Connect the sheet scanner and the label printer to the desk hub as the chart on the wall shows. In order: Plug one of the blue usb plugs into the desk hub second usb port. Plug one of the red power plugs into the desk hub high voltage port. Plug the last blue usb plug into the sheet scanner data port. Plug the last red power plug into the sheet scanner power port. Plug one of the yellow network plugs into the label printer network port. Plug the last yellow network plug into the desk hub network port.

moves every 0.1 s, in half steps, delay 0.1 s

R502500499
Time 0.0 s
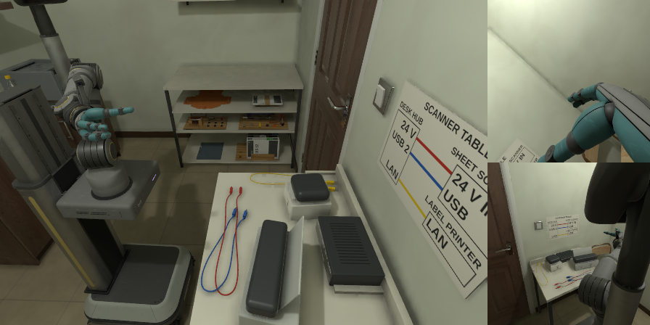C537 R434561365599488488488498401081t513490603i520589604m505590605e365571470

hold
Ri501500500
Rm501500500
Ri502500500m502500500
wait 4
Ri500499500
R503492498t500504501i500493501m500495500
R503486498i500492501
R502486499t500504501i500493501m500495500
Rt500507500i500495500m500495500
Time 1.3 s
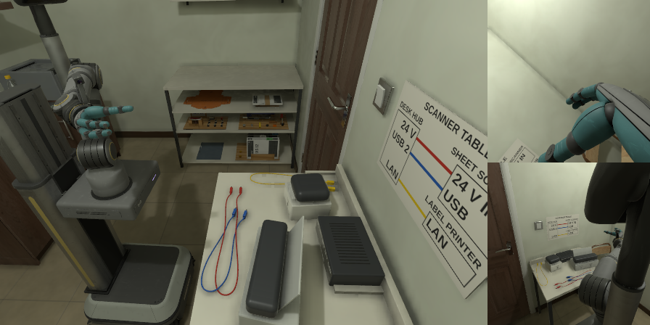C537 R435559365599488488488498401077t513493604i520581605m505585605e364570469

Rt500506500i500496500m500495500
Ri500496500m500495500
Rt500505500i500496500m500495500
Rt500506500i500496500m500495500
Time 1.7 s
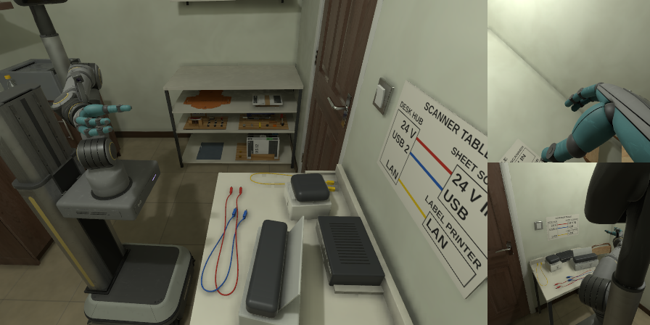C537 R434559365599488488488498401065t513500604i520576605m505579605e364570470

Ri500496500m500495500
R502500496t500505500i500496500m500495500
R505500497t500505500i500496500m500495500
Rt500505500i500496500m500495500
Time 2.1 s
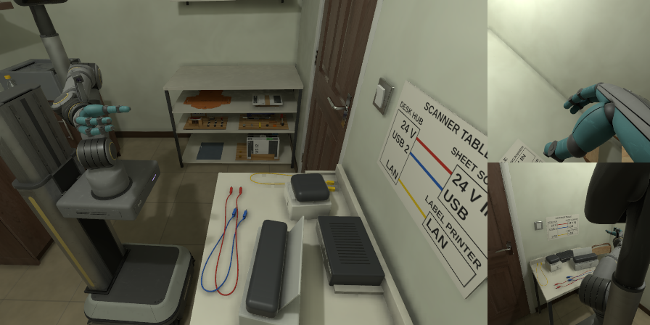C537 R435559365599488488488498401053t513506604i520571605m505573605e364570469

Rt500505500i500495500m500495500
Rt500505500i500495500m500495500
Rt500504500i500495500m500495500
Rt500504500i500495500m500495500
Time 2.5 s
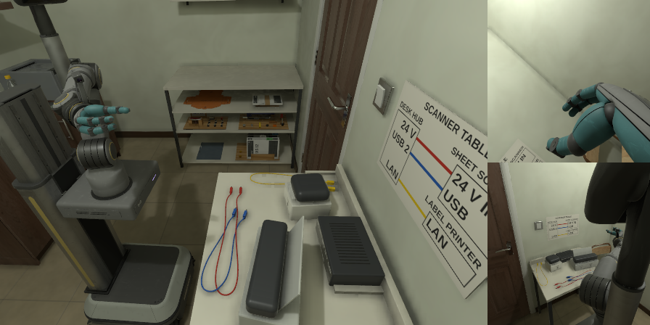C537 R435559365599488488488498401042t513512604i520565605m505567605e364570469

R501498497t500504500i500495500m500495500
R501488497t500504500i500495500m500495500e500486500
R502470499t500504500i500495500m500495500e500470500
R502452499t500504500i500495500m500495500e500454500
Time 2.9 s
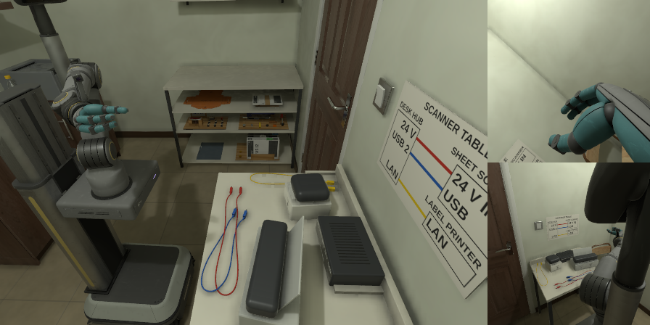C537 R435557365599488488488498401031t513516604i520559606m505561605e364568469

R502440499t500504500i500494500m500495500e497448499
R502438499t500504500i500494500m500495500e496446498
R502442499t500504500i500494500m500495500e499446498
R502446499t500505500i500494500m500495500e500446500
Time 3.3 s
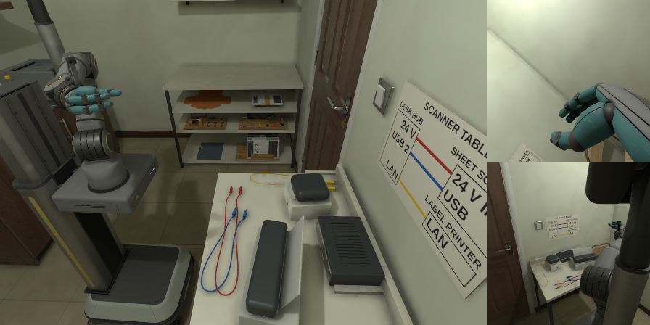C537 R435546365599488488488498401020t513521605i520552606m505555605e364559469

R503448498t500505500i500494500m500495500e502446499
R503448498t500505500m500495500e500448500
R503450498t500505500m500495500e500450500
R502460499t500505500e504452502
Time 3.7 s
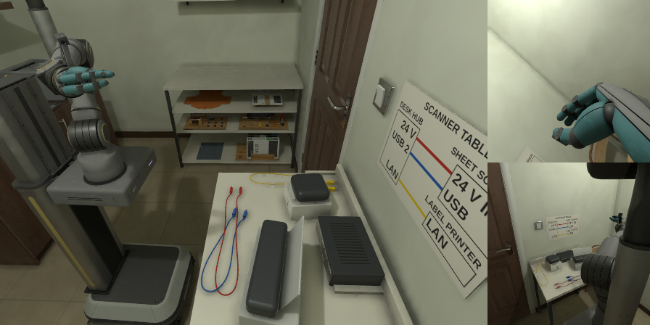C537 R435537365599488488488498401009t513526605i520547606m505549605e364550469

Rt500505500e504466502
Rt500503499i500499499m500498499
Rt500508497i499496498m500496498
Rt499502500i500501500m501500500
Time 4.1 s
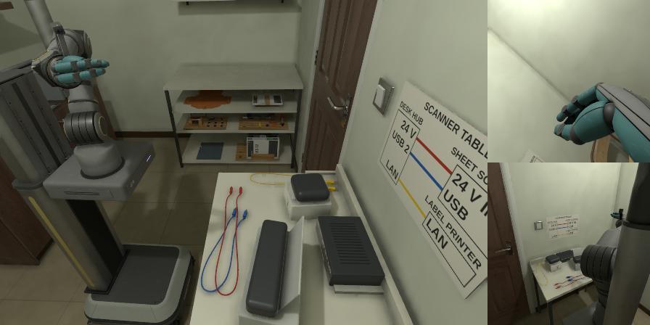C537 R435534365599488488488498401001t513532604i519545605m505545605e364545469

Rm500501501
Rm500502501
hold
Re509500503
Re516502506
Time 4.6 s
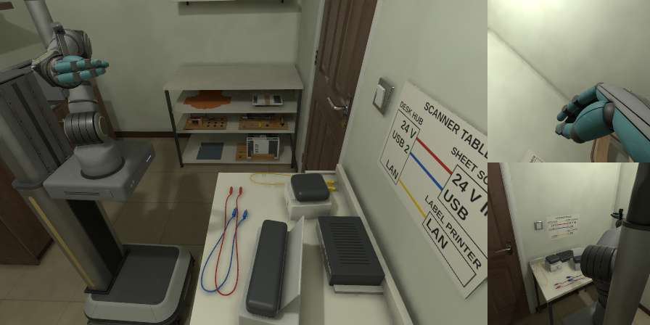C537 R435534365599488488488498401002t512532604i520547605m505546605e365546469

hold
hold
hold
hold
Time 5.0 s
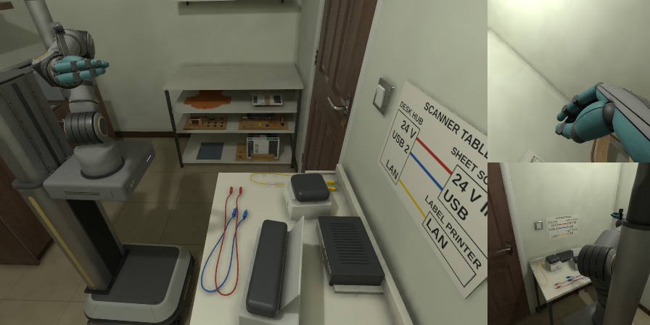C537 R435534365599488488488498401002t512532604i520547605m505546605e366546470

B503497500
B510490501
R504500495 B519480502
B528471502
B535464503
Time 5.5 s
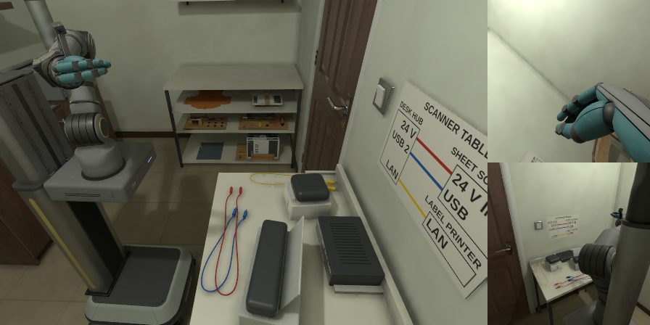C537 R439534360599488489488497401002t512532604i520547605m505546605e372546462

B541458504
B546453504
B549450504
B549450504
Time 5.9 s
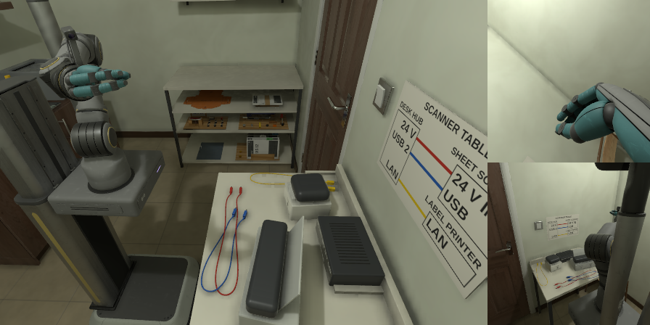C537 R456534342599488490489498401002t512532604i520547605m505546605e388546443

B548451504
B545453504
B541458504
B534464503
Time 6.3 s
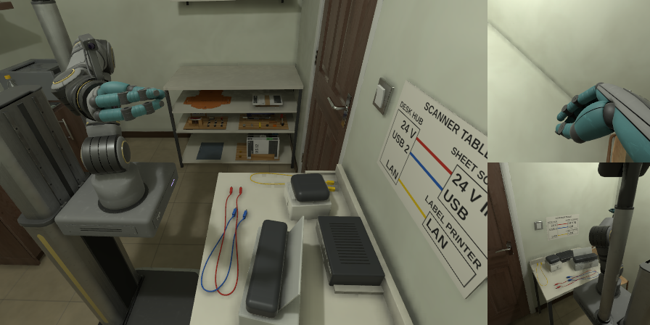C537 R474534322599488491490498400002t512532604i520547605m505546605e405546423

B527472502
B519481501
B510490501
hold
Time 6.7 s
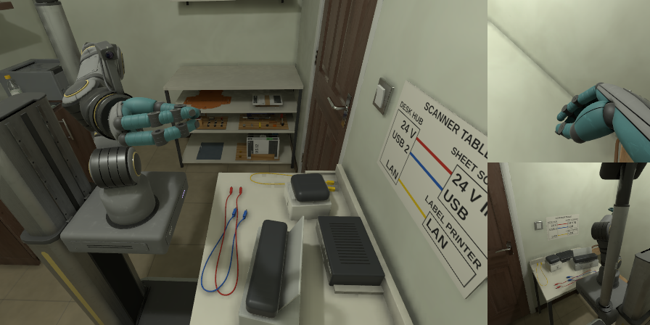C537 R484534311599488491491498400002t512532604i520547605m505546605e412546414

hold
hold
hold
hold
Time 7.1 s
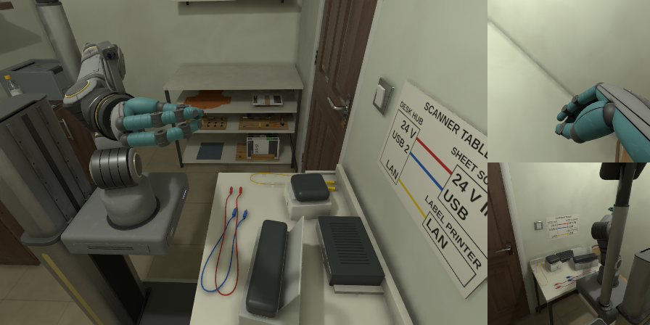C537 R484534311599488491491498400002t512532604i520547605m505546605e412546414

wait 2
R503500498
R509502492503500501500
R519506486506502501500
R530510476509502504500e494482468
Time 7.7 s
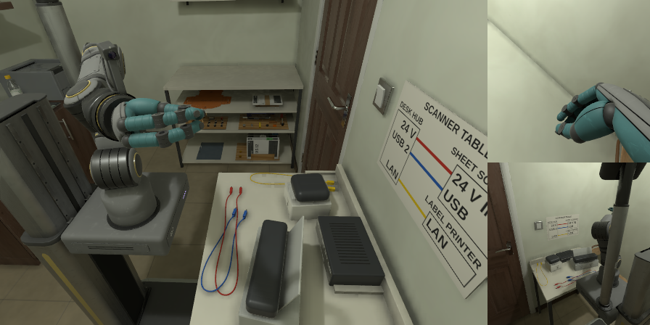C537 R485534311599489491491499400002t512532604i520547605m505546605e413545413

R545516470513502506500e490476454
R557522462517502508500e490472438
R573534459521504511500e499472427
R589546458525504513500e506472416
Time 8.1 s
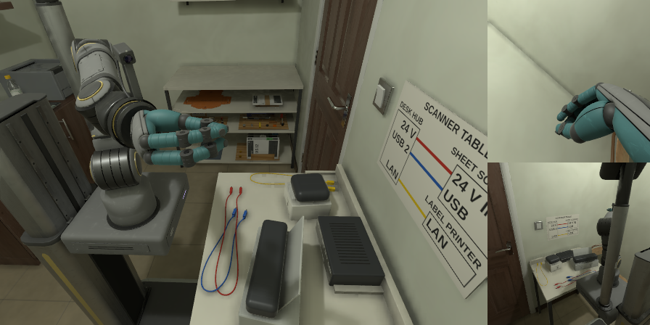C537 R494538305599494489489508401002t512532604i520547605m505547605e411541403

R604558463528506518500e518472404
R617574469530506521500e530478397
R631590479532506525500
R641608495532506529500
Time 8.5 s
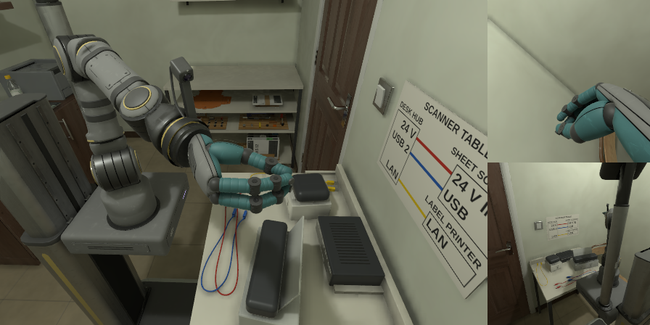C537 R513551299599508486484523404002t512532604i520547605m505547605e416536386

R646626515531506535500
R647642538531504537500
R643656562528504541500e609534418
R630668584526504545500
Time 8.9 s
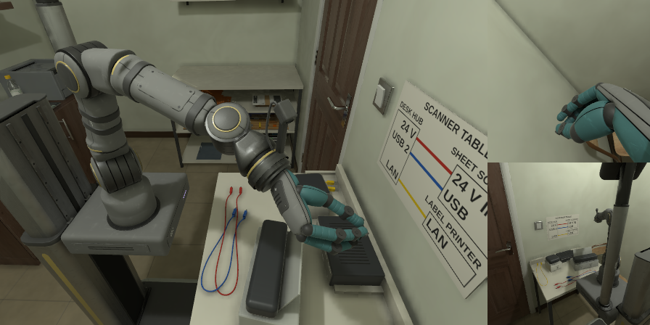C537 R538575303594531487475537410002t512532604i520547605m505547605e431539368

R616676606522504550500
R598678623519502552500
R577676634515500554500
R553672641512500554500
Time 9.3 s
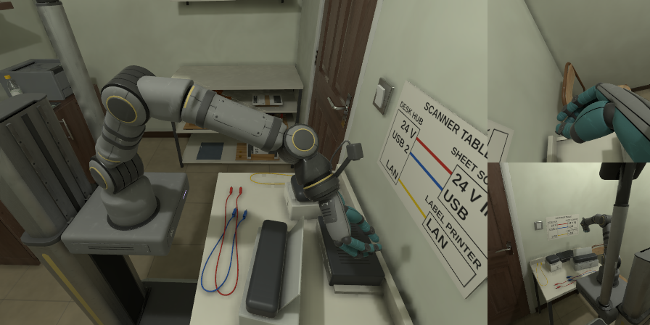C537 R557607324579560491462538416002t512532604i520547605m505547605e453551362

R530664642507500552500
R510652636503500550500
R493636625501498547500e573586537
R483620612502498544500e558584537
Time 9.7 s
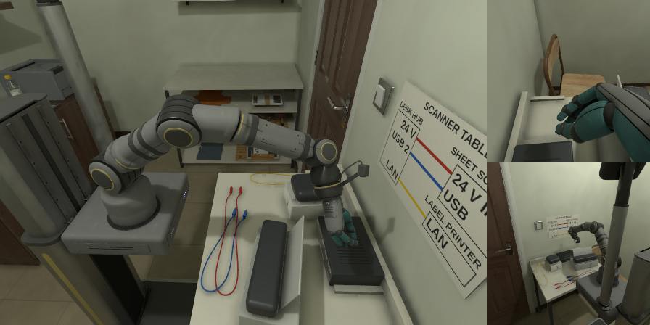C537 R559635348557582493451527417002t512532604i520547605m505547605e470567367

R475602596498500539500e547576537
R473584581497500533500e535564537
R472566565497500525500
R477548545497500518500
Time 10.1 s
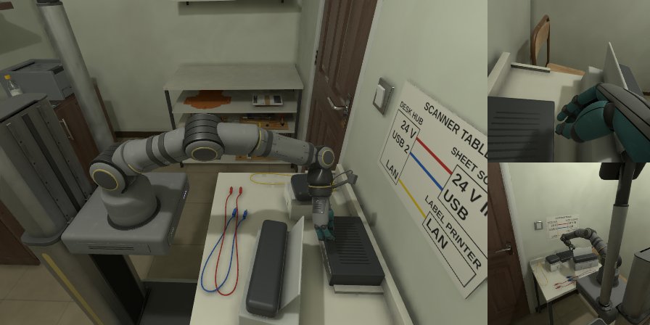C537 R554652363538592492447515416002t512532604i520547605m505547605e477579373

R485528526499500513500
R493512511
hold
hold
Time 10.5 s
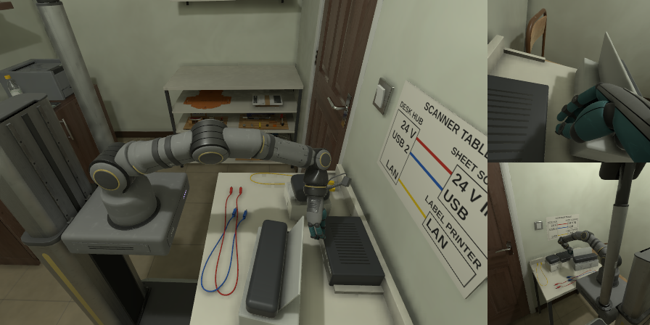C537 R552656367533594492446511416002t512532604i520547605m505547605e478582376

hold
hold
hold
R498498497
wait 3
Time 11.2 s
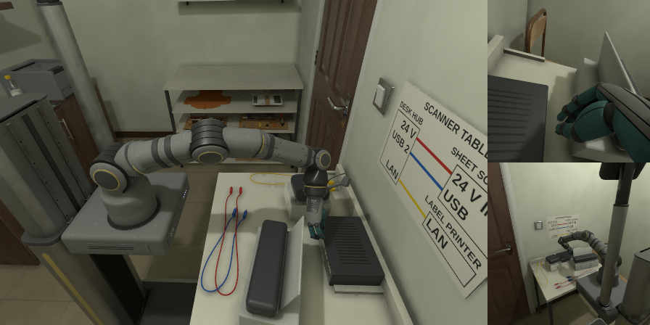C537 R552656367533594492446511416002t512532604i520547605m505547605e478581375

R496518500
R493536500
R493552500
R497552499
R500540500
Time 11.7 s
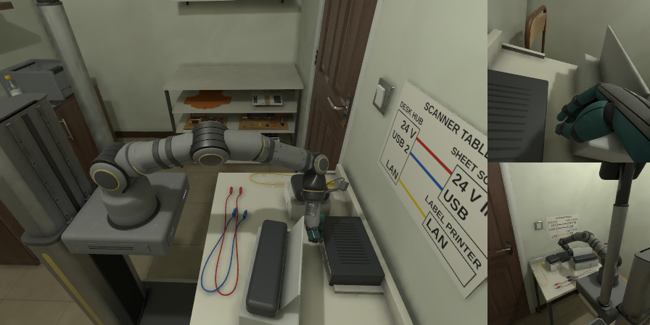C537 R551662367533594492446511416002t512532604i520547605m505547605e479585375

R497528499
R489512505
R480504513
R472500520
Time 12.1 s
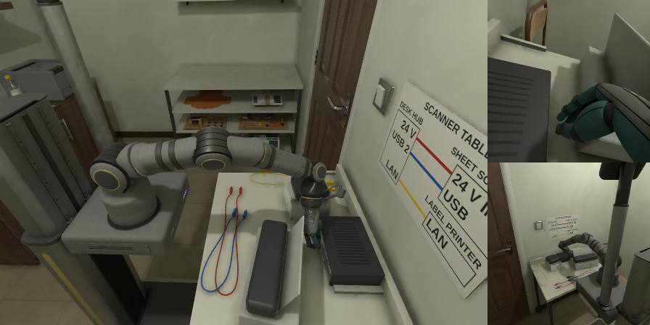C537 R550667367533594492446511416002t512532604i520547605m505547605e479585375

R469500522
R471500521
R465500524
R460500527
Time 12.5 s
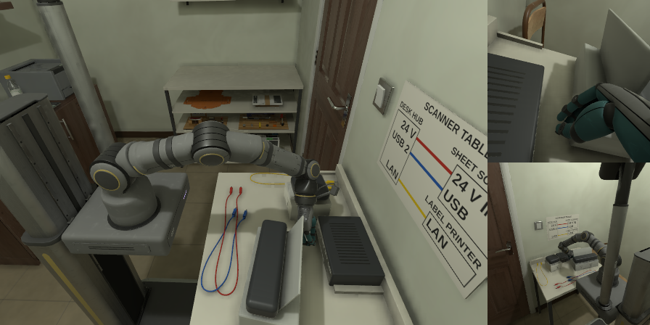C537 R547667370533594492447511416002t512532604i520547605m506546605e478581375

R461500524
R475500513m499502500
R493498500
R503478493m499503501
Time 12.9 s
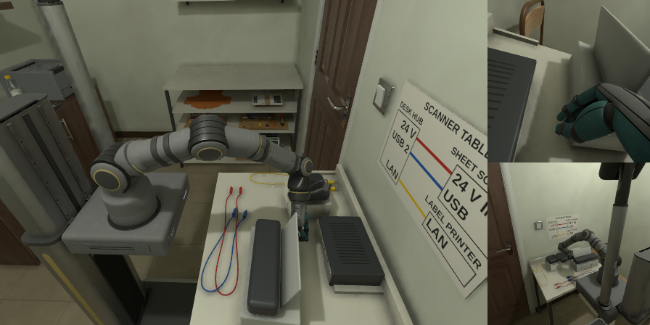C537 R543666373533594492448511416001t512532604i520547605m506545604e477579376

R505458492
R503456493501502497500m499503501
Rm499500500
Rm500499500
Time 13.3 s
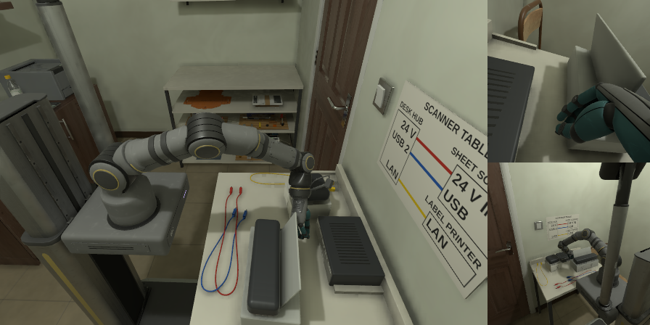C537 R543661372533594492447512416003t512532604i520547605m505548605e476576375

hold
hold
R499514498
R497526499
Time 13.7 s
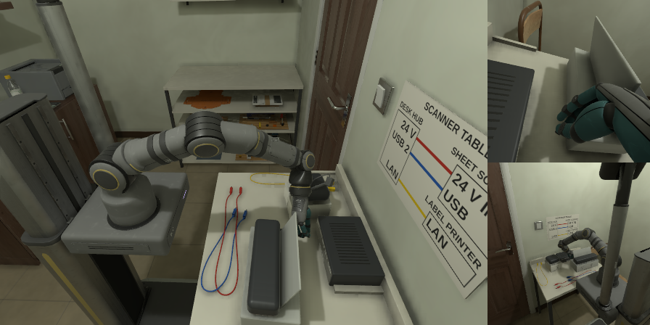C537 R543661372533594492447512416002t512532604i520547605m505547605e476576375

R491532501
R488526503
R479518504
R473510505
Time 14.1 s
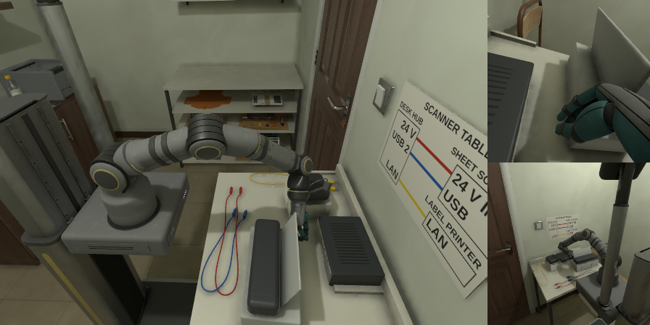C537 R542665373534594492447512416001t512532604i520547605m506545605e477578375

R468510506
R462508507m500504501
R462508507m499505502
R465508505m499507502
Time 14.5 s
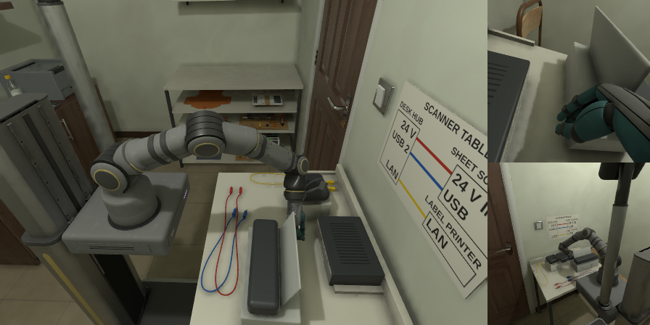C537 R539665374533594492448511415000t512532605i520547605m506542604e476575375

R481508500m499508503
R496504498m499509503
R508484497m499510503
R511466498m499511503
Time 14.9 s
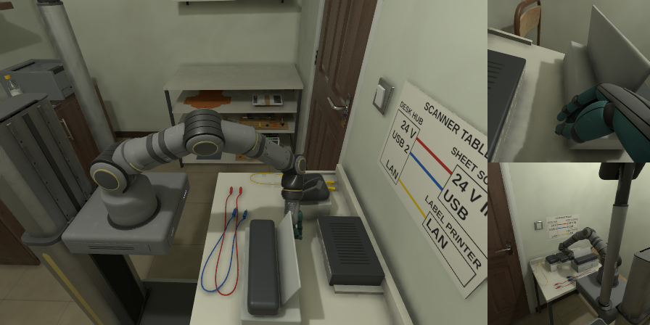C537 R539665374533594492447511416001t512532605i520547605m505544604e475575375

R509462499m498509503
Rm500501500
Rm501496499
Rm501495499
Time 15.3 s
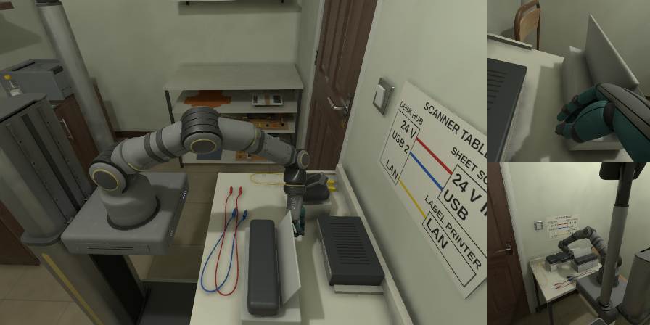C537 R540660374533594492447512416004t512532604i520547605m505551606e475573375

hold
R501496497m500498499
R503486501499496503500
R507474503498492504500
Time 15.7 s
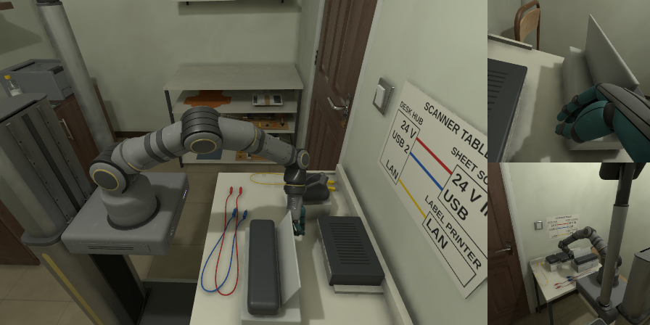C537 R540659374533594492447512416002t512532604i520547605m505547605e474573375

R511472507497484507500
R515478509496476509500
R518492514495468515500
R521502518495462518500
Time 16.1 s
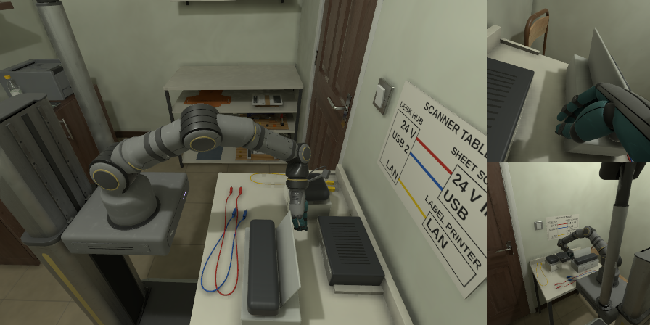C537 R542656376529596494458507410002t512532604i520547605m505547605e474573376

R518508522495458518500
R514510522496456517500t500497500i500503500m500503500
R508510524497456514500t500493500i500507500m500507500
R502510525497456514500
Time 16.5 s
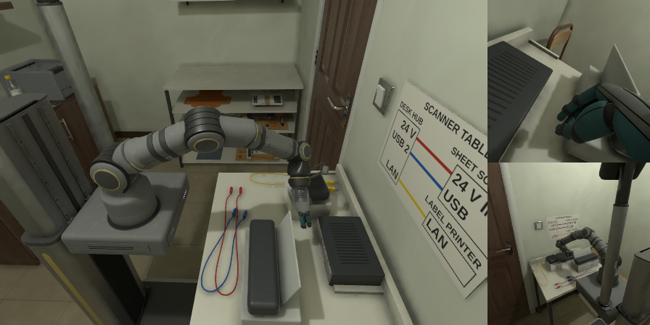C537 R545657380520598498482501402007t512530604i520549605m505550605e475574377

R494506525499456513500
R485504526500456514500
R477502524501456513500
R471500525501454513500
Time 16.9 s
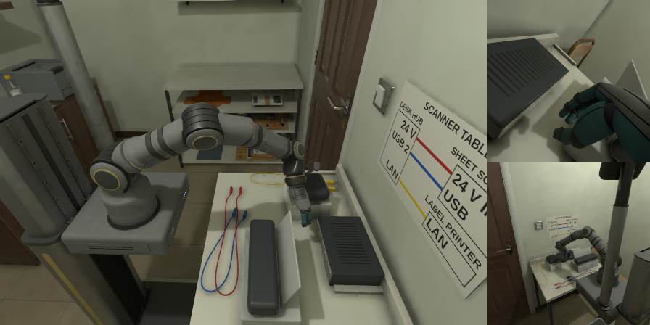C537 R542659385511599501509500400016t512526604i520554605m505554605e474571377

R464498525503454512500
R459498528505454511500
R453498527505456511500
R449500527506456513500
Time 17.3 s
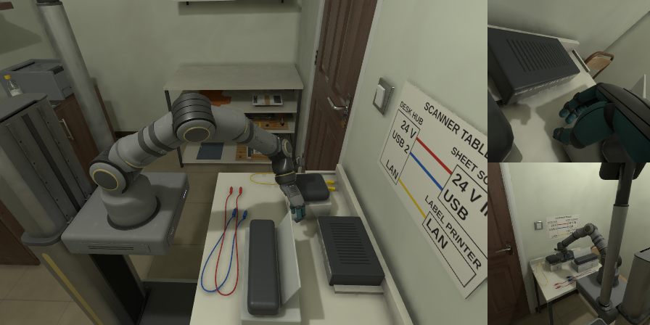C537 R535659390504600505536503407016t512525604i520554605m505554605e470565375

R446500527506456513500
R446502527508456514500
R444504528510456512500
R444506528510456512500
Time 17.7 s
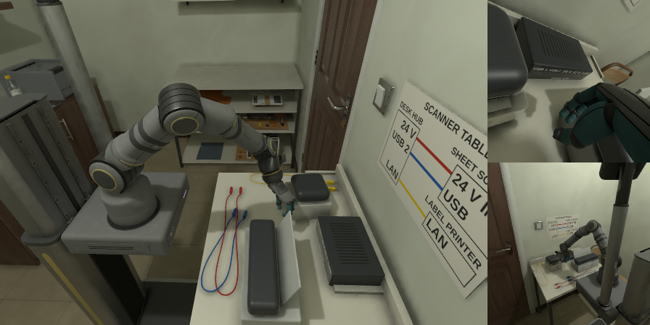C537 R526659395494599509559510420016t512525604i520554605m505554605e464558372

R442508527510456512500
R440508526513458513500
R440510526514458515500
R442512524516458514500
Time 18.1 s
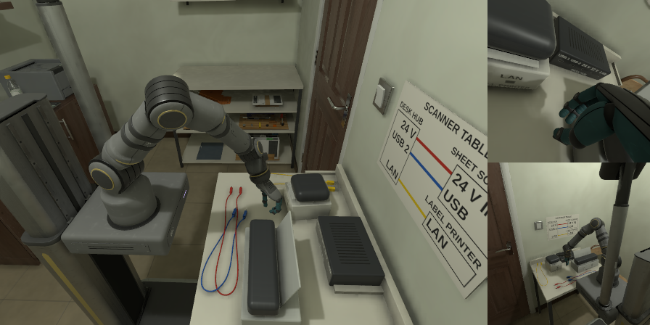C537 R515660400484598513577520439016t512525604i520554605m505554605e460554369

R442516524516458514500
R444518523517460513500
R452522521516466511500
R460524516515472509500
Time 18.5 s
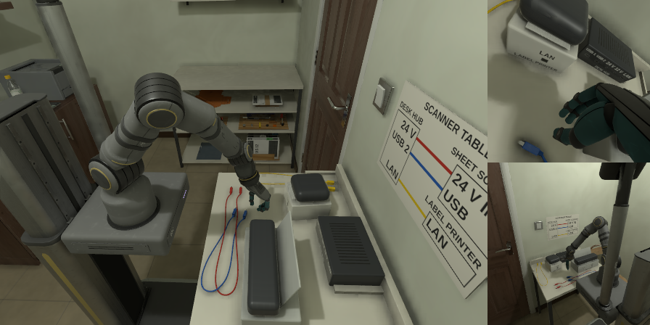C537 R505664404473595517587531462016t512525604i520554605m505554605e457553366

R471528511511480507500
R481530507508486505500
R490522504
hold
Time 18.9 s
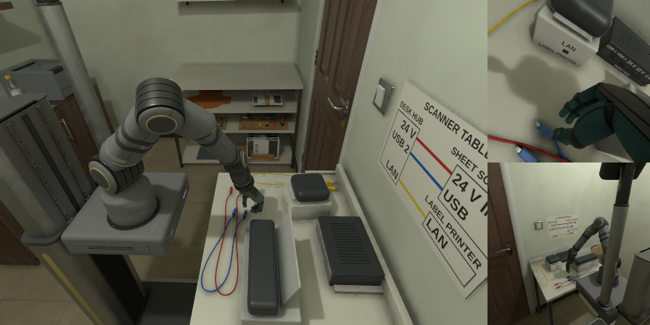C537 R500668406469593519589536473016t512525604i520554605m505554605e459555364

hold
hold
R499518498
R497536499
R497542499
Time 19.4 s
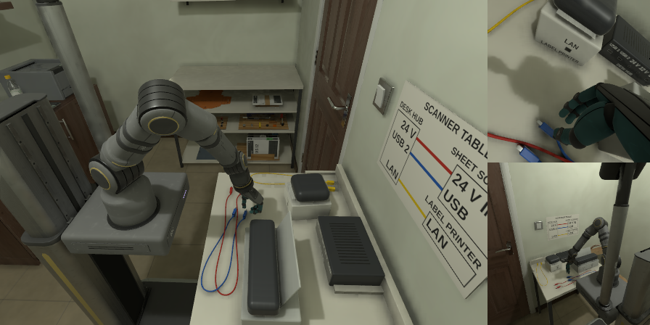C537 R500670406468593519589536473016t512525604i520554605m505554605e460556365

R500534500
R502522499
R500514500
hold
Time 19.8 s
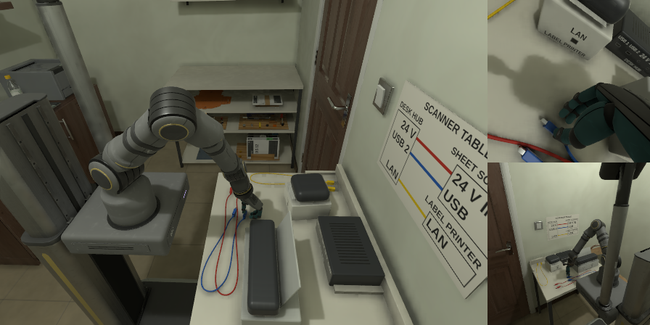C537 R500676406468593519589536473016t512525604i520554605m505554605e464559365

R499502498
hold
Rt501500500
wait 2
R496502500
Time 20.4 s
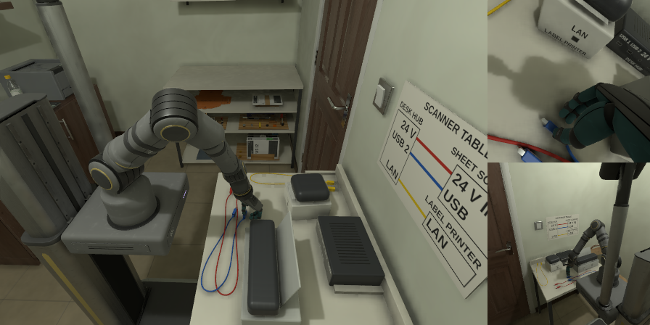C537 R500677406468593519589536473016t513525604i520554605m505554605e464560365

R489502502
R486502504
R484504505499502498500
R485508502494500487500t499500500
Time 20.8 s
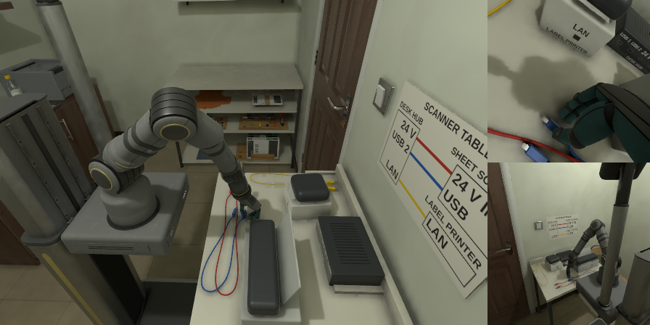C537 R498677407469593519589536473017t513524605i520554605m505554605e464559366

R487512501490500473500
R489512502488500462500t499502500
R493508504489500460500
R493506504494500471500t500501500m500498501
